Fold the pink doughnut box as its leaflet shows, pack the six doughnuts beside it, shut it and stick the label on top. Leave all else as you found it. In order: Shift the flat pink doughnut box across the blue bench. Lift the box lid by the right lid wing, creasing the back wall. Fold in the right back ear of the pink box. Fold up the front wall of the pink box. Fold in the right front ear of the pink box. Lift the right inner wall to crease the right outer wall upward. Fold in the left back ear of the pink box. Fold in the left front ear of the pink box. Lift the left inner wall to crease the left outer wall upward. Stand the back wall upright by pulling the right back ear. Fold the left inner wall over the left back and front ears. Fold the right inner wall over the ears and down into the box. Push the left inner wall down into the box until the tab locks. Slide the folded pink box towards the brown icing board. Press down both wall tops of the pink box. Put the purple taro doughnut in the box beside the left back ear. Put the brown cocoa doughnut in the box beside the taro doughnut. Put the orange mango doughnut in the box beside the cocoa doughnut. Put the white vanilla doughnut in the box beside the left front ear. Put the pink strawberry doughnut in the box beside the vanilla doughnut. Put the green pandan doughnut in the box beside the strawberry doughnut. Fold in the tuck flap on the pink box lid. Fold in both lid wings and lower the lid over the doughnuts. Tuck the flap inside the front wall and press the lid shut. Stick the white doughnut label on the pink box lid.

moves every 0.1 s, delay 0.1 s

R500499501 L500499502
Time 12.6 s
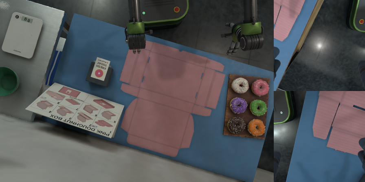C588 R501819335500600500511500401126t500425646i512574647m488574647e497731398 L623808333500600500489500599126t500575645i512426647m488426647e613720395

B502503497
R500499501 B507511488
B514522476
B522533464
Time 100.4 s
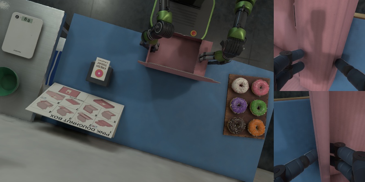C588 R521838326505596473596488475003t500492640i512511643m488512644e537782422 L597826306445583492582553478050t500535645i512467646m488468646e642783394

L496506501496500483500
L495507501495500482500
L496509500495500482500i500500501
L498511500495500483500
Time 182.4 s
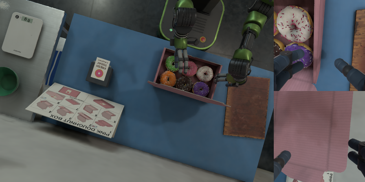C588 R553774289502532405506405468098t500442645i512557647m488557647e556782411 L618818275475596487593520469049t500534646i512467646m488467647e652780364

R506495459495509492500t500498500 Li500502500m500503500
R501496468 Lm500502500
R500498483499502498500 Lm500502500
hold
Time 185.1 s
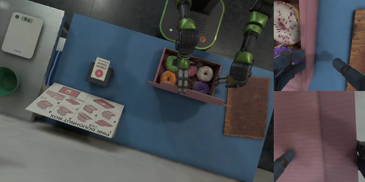C588 R554776266492512401496401488088t500449646i512556647m488553647e557781400 L620826274473595487593523471045t500531646i512468645m488470647e653780365

R502508506480500507500t500523497i500480499m500481499 Li500506503
R502510506482500506500t500512499i500483499m500484499
R502511506484500505500t500507499i500484498m500486498 Li500506502
R502512505486500505500t500500501i500488499m500490499
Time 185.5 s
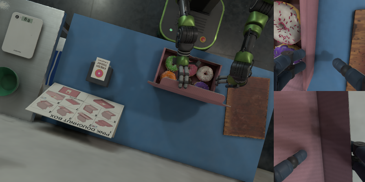C588 R554777269492489401503401511053t500472643i512544647m488541647e557782410 L620825274472595487593523471044t500531646i512469647m488470647e653780364

R501512504487500505500t500495501i500492500m500495500 Li500506501
R500513503489500504500t500490502i500495500m500498501
R500512502490500503500t500486502i500498500m500502501
R500511501491500503500t500489502i500495500m500499501 Li500507501
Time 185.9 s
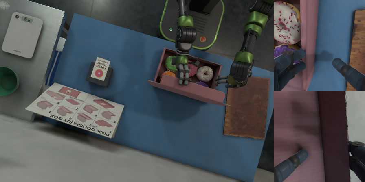C588 R555779270492473404508404526051t500472644i512542647m488538646e556783414 L620825274472595487593523471044t500531646i512469647m488470647e653780364

R500510501492500503500t500488502m500498500
R500509500492500503500t500497501i500499499m500499499
R499509500492501503500t500491501i500491499m500495499
R499509499492501503500t500497501i500498499m500498499 L500509501i500507500
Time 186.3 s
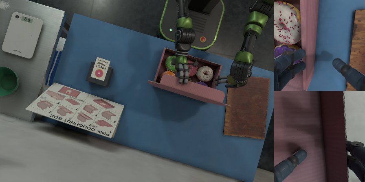C588 R555780271493465406510406534052t500470644i512541647m488538647e556783415 L620825274472595487593523471044t500531646i512469647m488470647e653780364

R499509499492500503500t500504500i500493499m500493499
R499509499493499502500t500512497i500488498m500488498 Li500508500
R500509499494499502500t500519493i500479496m500480496
R500507500495500502500t500517494m500480496
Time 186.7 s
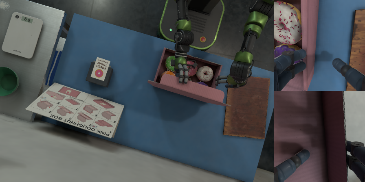C588 R555782271494457410513410542047t500475644i512541647m488538647e556783414 L620825274472595487593523471044t500531646i512470646m488470647e653780364

R500499501500500501500t500483504i500494500m500497500
R499488501505501499500i500499501m500501501
R499477501510501497500t500477505i500503501m500505501
R500473501515500495500t500491502i500499501m500502501
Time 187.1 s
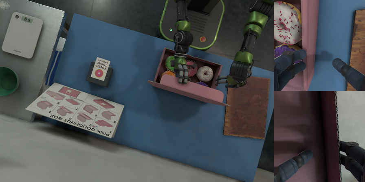C588 R555782271494454411514412545041t500475644i512533647m488532646e556783414 L620825274473595487593523471044t500531646i512470646m488470647e653780364

R502472501517499494500t500490501i500503500m500506500
R503475501517498494500t500492501m500504500 L501507501
R504479505515499495500t500491500i500506500m500505500 L500496500499499499500
R506483511513499496500t500497500i500504500 L498486500499497501500
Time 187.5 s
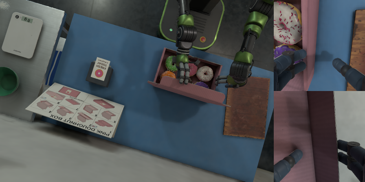C588 R555773271492472404509404527058t500461646i512536647m488537647e556783415 L620825274473595487593523471043t500531646i512470646m488470647e653780365

R511489529 L492483498499493508500
R514494546504500497500t500502500 L485485497499487517500i500499500
R507501550503500489500 L480491496501482525500i500495500
R495506541504499479500 L477494495502478530500t500502500i500492500m500498500
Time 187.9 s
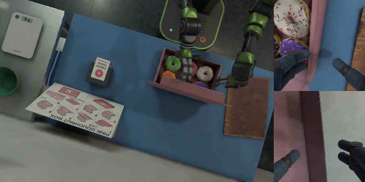C588 R558770278492484402505401516064t500458646i512539647m488539647e556783420 L618822273466593484593530478041t500531646i512476647m488470647e653780364

R479512525506498467500 L478494492504475532500
R469516513507498459500 L480493490506474532500
R463517507508498454500 L483491489508474531500
R462516505508498452500 L486488489509474531500
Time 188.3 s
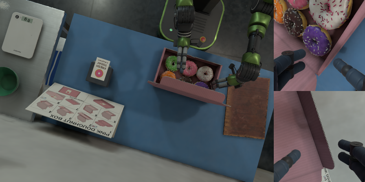C588 R553773289490494401473404508063t500459646i512540647m488539647e557782429 L610819270441577474579562503047t500532646i512469647m488469647e655780365

R462515506508497451500 L490485490511473530500
R461515507508497451500 L493483490512473530500t500502500i500498500m500498500
R461516506508497451500 L496481489514474529500
R461516506508497451500 L498481489515474529500t500502500m500498500
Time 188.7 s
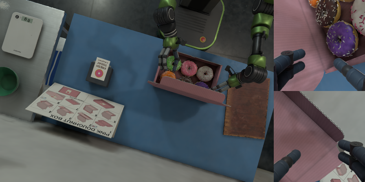C588 R541779290492509401430428499063t500459646i512540647m488539647e559782424 L605815266429559462552581529047t500533646i512468647m488468647e657780365

R461517504508498451500 L501480488516475529500
R461516502508498454500i500499500m500499500 L504481489517475528500
R464513490507498462500t500504499i500497499m500497499 L507480489519477528500
R469508480505498472500t500501500i500500499m500499500 L509480490520478528500t500502500i500497500m500497500
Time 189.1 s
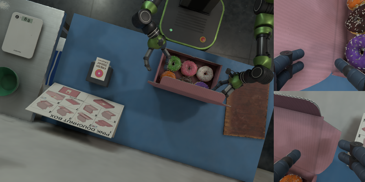C588 R526786292506522403402485491063t500459646i512540647m488539647e555783415 L605807261425540447505583555051t500535646i512467647m488467647e659781366

R480504480503499484500i500499500 L512480491521479528500
R490502488501500493500 L513480492522479528500t500502500m500498500
L515480493523481529500
R501499501 L516480494524482529500
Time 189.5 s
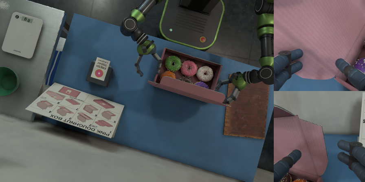C588 R518788286513524404401510489061t500460646i512538647m488538647e547781405 L608800257429530436464563569055t500536646i512464647m488464647e661781367

L517480496525484529500
L518480496525485529500t500503500i500498500m500497500
L519480497526487530500
L518481498524489529500t500502500m500498500
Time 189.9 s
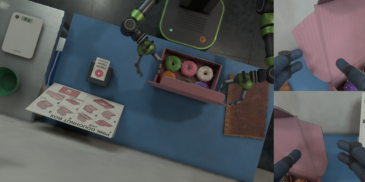C588 R518788286513524404401510489061t500460646i512538647m488538647e547781405 L613794256433526430437529572056t500537646i512464647m488464647e662781368

L513486499517493521500
L507492500
hold
hold
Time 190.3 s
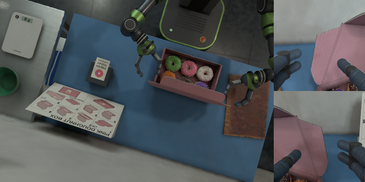C588 R518788286513524404401510489061t500460646i512538647m488538647e547781405 L619789255434524429425490566060t500539646i512462647m488462647e663781369

L500499501500500500500
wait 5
L500500502
hold
hold
hold
R503502490 L492502494500499500500
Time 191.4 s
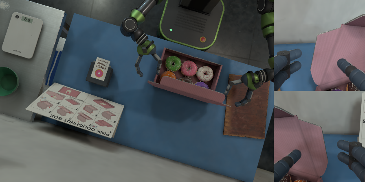C588 R518788286513524404401510489061t500460646i512538647m488538647e547781405 L619789255434524429425489566060t500539646i512462647m488462647e663781369

R506505479500501500500 L483504488500498499500
R508507471 L476506482
R509507471500499500500 L475506482500500500500t500499500i500501500m500501500
R510504477499495499500 L477505487500505501500t500496499i500503499m500503499
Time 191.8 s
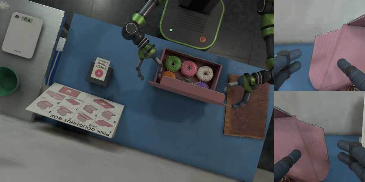C588 R520790280512524404401510490061t500460646i512538647m488538647e546781402 L614790251435524428424489564060t500539646i512462647m488462647e663781367

R511501483499491498500t500504500i500497500m500496500 L481501493500508502500t500497500i500503500m500503500
R512499490499491497500t500504499 L485500499500509502500t500495500i500504500m500504500
R511499494t500503500i500497500 L487499503t500497500
R510500498500500500500t500503500i500498500m500498500 L491500504500500500500t500497500i500503500
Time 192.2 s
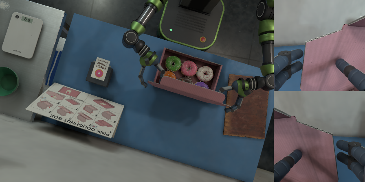C588 R524791273520523405402512482056t500463646i512536647m488536647e542779396 L607791248430523433429488569053t500536645i512465647m488465646e661779360

R507500501501505502500t500508499i500494499m500494499 L495500505500495499500t500492499i500507499m500507500
R505500505501512503500t500505500i500495500m500495500 L499500506499488497500t500499500i500501500m500501500
R504500507501518505500t500505499i500495499m500496499 L501500508498482496500t500494499i500505499m500505499
R504501508502522505500t500509498i500492499m500492499 L501501509498478495500t500490498i500508499m500508499
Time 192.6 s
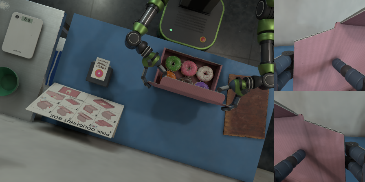C588 R526791272516524404402511486045t500469645i512531646m488531646e545780397 L605791248433524430427489567043t500530645i512470646m488469646e661780362

R505501508502523506500t500516496i500488497m500487497 L501501510498476494500t500485496i500512497m500512497
R505500507502524506500t500515496m500487497 L500500509498476494500t500489497i500508498m500510498
R506500506501524506500t500510497 L498500509498476494500t500491498i500507499m500510498
R507501505502525506500t500502500i500499500m500495499 L497500509498476494500t500497500i500504500m500507499
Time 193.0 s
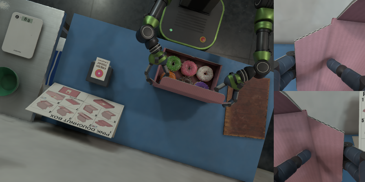C588 R527792274494526404400506508029t500478643i512523645m488526646e552782408 L605792250451526417413495549028t500521643i512478645m488474645e661782375

R509501505502525506500t500501502i500497501m500494500 L496501509498476494500t500501502i500502501m500504500
R510501505502524506500t500498502i500499501m500496500 L495501509498476494500t500504502i500500501m500501500
R511501504501522506500t500498502i500498501 L493501510498477494500m500501500
R512499504501517505500t500500501i500497500m500495499 L492499511498483496500
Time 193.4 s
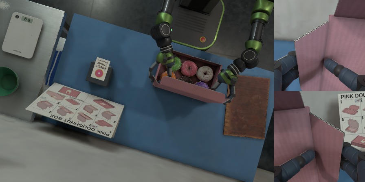C588 R528793276462527412408497539019t500484642i512520645m488522646e556783416 L605793253482527405402503520021t500516642i512479645m488478646e662783383

R513498505500511503500t500501500i500496499m500494499 L492498512498489498500t500501501i500502500m500503500
R512498505t500506497i500492497m500490497 L494497511t500495499i500507498m500508498
R509498505500501500500t500507497 L496498509499499500500t500490497i500511497m500512497
R508498504500498500500t500509497i500489497m500487496 L497498507500502500500m500512496
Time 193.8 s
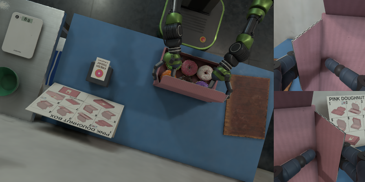C588 R531793278448525419415493552019t500485643i512520645m488522646e557783418 L604793255497525403400507505024t500518643i512478646m488476646e662783386

R506499503t500506499m500487497 L497499505t500492497i500513496m500514496
Ri500489498m500488497 Lt500494498i500512496m500513496
Rt500502500i500490498m500490497 Li500512497m500511497
R500499501500500500500t500502500m500491497 L500499501500500500500t500497500m500509498
